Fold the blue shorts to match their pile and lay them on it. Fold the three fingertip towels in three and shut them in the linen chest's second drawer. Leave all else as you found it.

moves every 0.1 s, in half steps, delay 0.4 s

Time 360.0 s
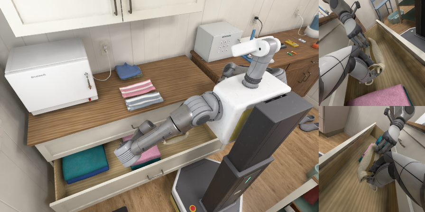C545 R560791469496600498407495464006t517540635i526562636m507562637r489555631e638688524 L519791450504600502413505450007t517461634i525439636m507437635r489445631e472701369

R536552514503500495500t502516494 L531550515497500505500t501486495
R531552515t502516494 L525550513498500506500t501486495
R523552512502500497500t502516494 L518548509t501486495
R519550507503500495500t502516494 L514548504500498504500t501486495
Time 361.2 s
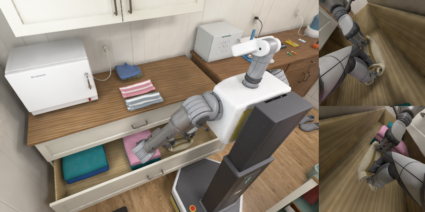C545 R573824475504600501407505465006t517540634i525562636m507562636r489555631e649711508 L533825457497600497413496450007t517461634i525439636m507437635r489445631e490722384

Rt502517494 Lt501486495
Rt502517494 Lt501486495
Rt502517494 Lt501486495
Rt502517494 Lt501486495
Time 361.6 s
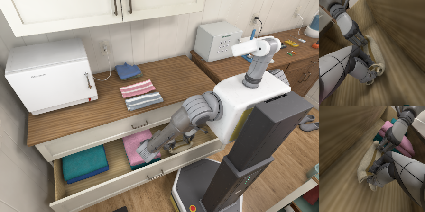C545 R573830475506600502407507465006t517540635i526562636m507562637r489555631e647714505 L533830457495600497413494451007t517461634i525439636m507437635r489445631e493724386

R505504503t502517494 L497502498t501486495
R505514503500500500500t502517494 L497512498t501486495
R506520502t502517494 L494518498500500500500t501486495
R507522500t502517494 L494520498t501486495
R506522502502500501500t502517494 L497522498t501486495
R506524502t502517494 L495522497502498501500t501486495
R508520503500500500500t502517494 L495518497t501486495
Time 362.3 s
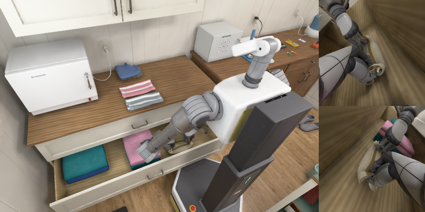C545 R573832475506600502407506465006t517540635i526562636m507562637r489555631e648717502 L533832457495600497413494451007t517461634i525439636m507437635r489445631e495726387

Rt502517494 L496510495500500500500t501486495
R506506502t502517494 Lt501485495
Rt502517494 Lt501485495
Rt502517494 Lt501485495
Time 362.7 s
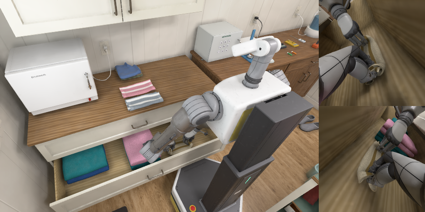C545 R573836475505600502407505465006t517540635i526562636m507562636r489555631e650721497 L533836457496600498413495450007t517462634i525439636m507437635r489446631e499728387

Rt501515494i498491497m499492497r500501500 Lt501487496i499509497m499504499r500499500
R510502504t500504497i499500499m500501498r500510501 L492502497t500497498i500499499m500496500r499490501
R511500505t498488499i500513500m500513499r500516501 L490500496t498511500i500486500m500486500r499481501
R511500505t497481500i500518500m500518499r500519501 L490498496t497518500i500483500m500483500r500478501
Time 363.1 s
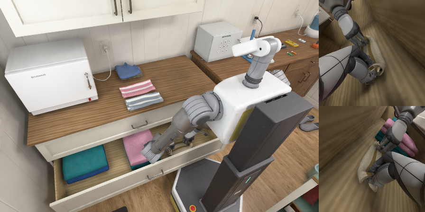C545 R573837475505600502407505464006t517540635i525562636m507562636r489555631e650721497 L533837457497600498413496450007t517462634i525439635m507438635r489446631e500728387

R510498504t497480501i500518500m500517500r500513500 L493496496t497519501i500481500m500484500r500484500
R506496502t498489500i499514500m500513500r500511500 L497496498t498510500i500485499m500488500r500489500
R504498500i499509499m500509500r500508500 L497498498i500489499m500492500
R504498500 L497498498
R506498502m500502500 L497496498
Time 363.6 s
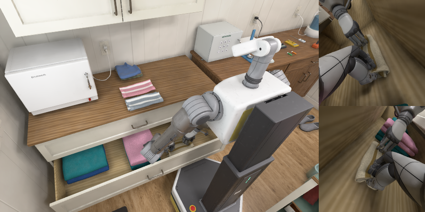C545 R575837476505600502407505465026t515530634i525572635m507573635r489569631e651721497 L531837456496600497413496450026t515470634i525429635m507427635r488429632e499728387

R506498502i500501500 L497496498i500500501m500499501
R506498502t500501500i500499500m500498500 L497498498i500504501m500501501
R506498502i501496501m500497500 L497496498i500506501m500504501
R506496502i501495501m500496500 L497494498m500505500
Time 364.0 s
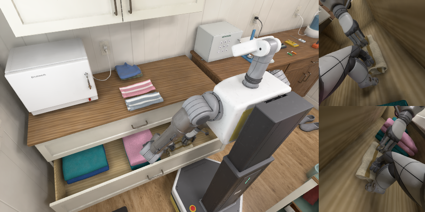C545 R576836477505600502407506465051t514520634i524586635m507586635r489581631e652720498 L530836456496600497413495450050t514480634i525413634m507415635r488418632e498727386

R504494500 L498494499
R502490501i500498500m500498500 L499492497
R500486500 L501488498
R501482498 L500482500
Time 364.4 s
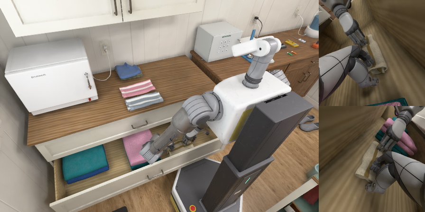C545 R577836477505600502407506465049t514520634i524585635m507585635r489582631e653720499 L529836455496600497413495450049t514480634i525416635m507415636r488418632e497727386

R501476498 L500474500
R500470500 L501468498
R500464500 L501464498
R501460498 L503460499
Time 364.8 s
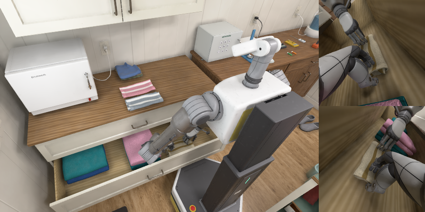C545 R577833477505600502407506465045t514520634i525581635m507582635r489582631e653717502 L529834455496600497413495450046t514480634i525418636m507419635r488418632e495726385

R501458498 L502458501500500500500e478484490
R502466501 L500466500
R500482500 L501482498
hold
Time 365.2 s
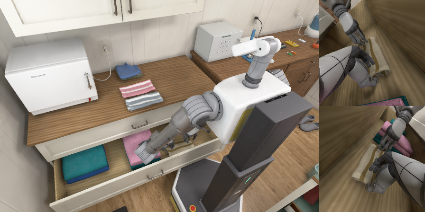C545 R577828477505600502407506465045t514520634i525581635m507582635r489582631e652713507 L529828455496600498413495450046t514480634i525418636m507419635r488418632e491723383

hold
hold
hold
hold
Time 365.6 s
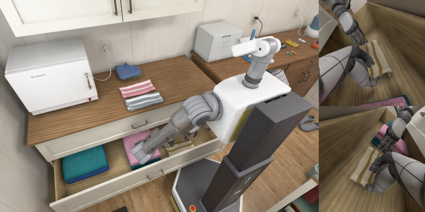C545 R577821477505600502407506465045t514520634i525581635m507582635r489582631e651707512 L529821455496600498413495450046t514480634i525418636m507419635r488418632e487720381

L502500501
R500500500
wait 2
R494478494501500503500t500498500i500502500m500501500r500502500 L494478494t500501500i500499500m500498500r500498500
R488458490500500504500e488472523 L488458490501500498500t500502500i500498500
R485450490498500503500r500502500 L485450490502500497500m500498500
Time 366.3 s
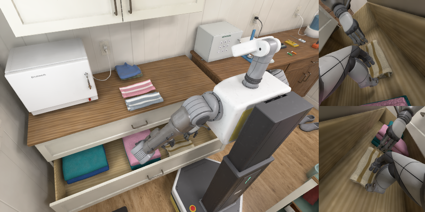C545 R577821477506600502407506465045t514520634i525581635m507582635r489582631e651707512 L529821455496600498413495450046t514480634i525418636m507419635r488418632e487720382

R482448491498500503500t500499500m500501500 L483450489502500497500
R482446491498500503500 L481446488502500497500
R483442489498500503500 L480442490502500497500
R481440488500500504500 L480438490502500497500
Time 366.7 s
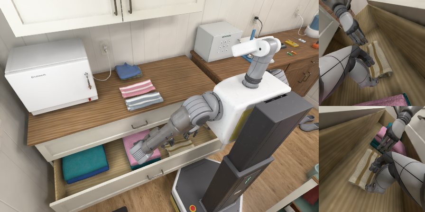C545 R575815476503600502407504465048t513519634i525583635m507583635r489583631e649702516 L527815454497600498413496450048t513481634i525417636m507417635r488416632e483716378

R479438489500500504500 L479438489500500496500
R479436489498500503500 L479438489502500494500
R479434489497500505500e476452523 L477434488
R479432489e474450522 L477432488502500497500
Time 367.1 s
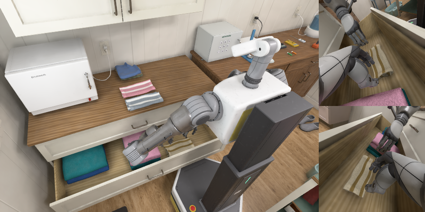C545 R571805474501600500406501465049t513518634i525583635m507583635r489584631e647696520 L523805452499600500413499450049t513482634i525417636m507417635r488416632e478710374

R477430488498500503500e474450519 L476430489502500497500
R476428489e469446518 L476428489502500497500
R476426489498500503500e468442517 L476426489502498497500
R474424488e467440515 L476424489
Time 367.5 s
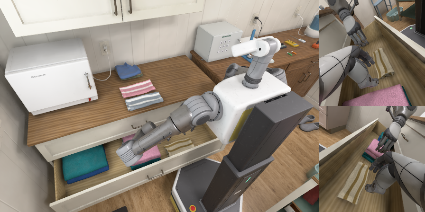C545 R566789471497600499406497465049t513518634i525583635m507584635r489584631e640684527 L518789449502600501413502450049t513482634i525417636m507417635r488416632e470698367

R473424490501500503500e468438513 L475422491499498497500
R473424490501500503500e470440509 L475422491499498497500
R475422491498500503500e473434509 L473424490501498498500
R474422493 L472424492501498498500
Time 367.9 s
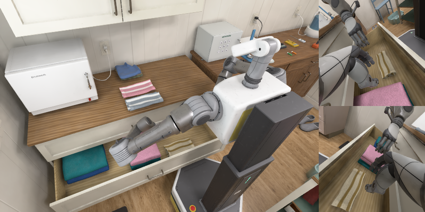C545 R561775469496600498406495465049t513518634i525583635m507584635r489584631e635674530 L513775448504600503414505450049t513482634i525417636m507417635r488416632e466690363

R473424494499500502500 L471424493502498497500
R473424494501500503500 L468424494
R472426496500500504500 L467426496501498498500
R469426500 L463424498501496498500
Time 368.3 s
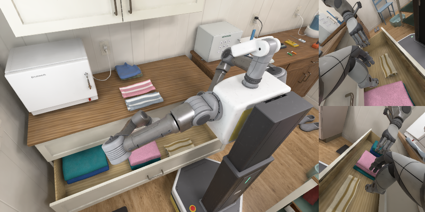C545 R554758467494600498406493465049t513518634i525583635m507584635r489584631e628660532 L507758446506600504415507448049t513482634i525417636m507417635r488416632e462676358

R467422503498500503500e478422493 L458424499501496498500
R462424507e479426489 L456424503502496497500
R460428510e484434488 L452428508502496497500
R463436514500498504500e490442489 L452436512501496498500
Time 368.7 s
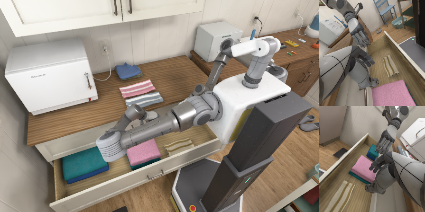C545 R547740466492600497407491465049t513518634i525583635m507584635r489584631e622642532 L499740444507600505416509447049t513482634i525417636m507417635r488416632e459659353

R461444520e494452491 L450446518501496498500
R461458527e492468490 L452458526501496498500
R460472534499500502500e493478493 L455470533501496498500
R454478542498498503500e490486494 L453478541501496498500
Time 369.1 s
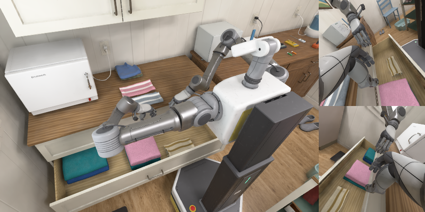C545 R539726468491600496407490465049t513518634i525583635m507584635r489584631e619629530 L490726445509599506417511445049t513482634i525417636m507417635r488416632e459650352

R450480549e487492494 L450480549500496500500
R452486550499498502500 L452484550
R454488549501496503500 L454488549502498501500
R458494547 L458494544
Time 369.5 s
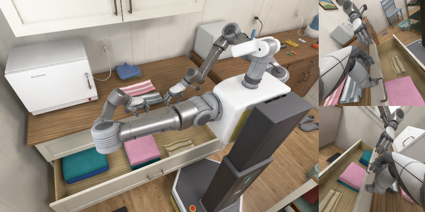C545 R528716475489599495407488464049t513518634i525583635m507584635r489584631e617620528 L478716452511599508419513443049t513482634i525417636m507417635r488416632e457649356

R461502542 L463502540500498500500
R467514536 L466514538
R470524536 L470524536
R472530532 L472530532
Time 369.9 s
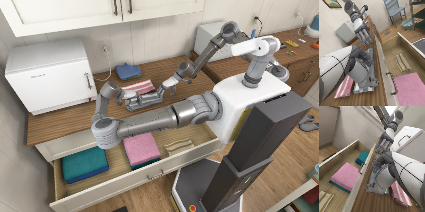C545 R518713485488599494408487462049t513518634i525583635m507584635r489584631e615619527 L468713462512599508420514441049t513482634i525417636m507417635r488416632e455654364

R477530528 L477530528
R489520514 L489516514
L498502503
hold
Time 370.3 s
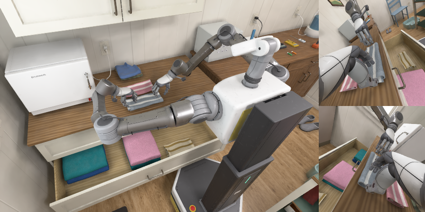C545 R510716494488599494409487462049t513518634i525583635m507584635r489584631e610623526 L460716471512599508421514441049t513482634i525417636m507417635r488416632e454661374

hold
hold
hold
hold
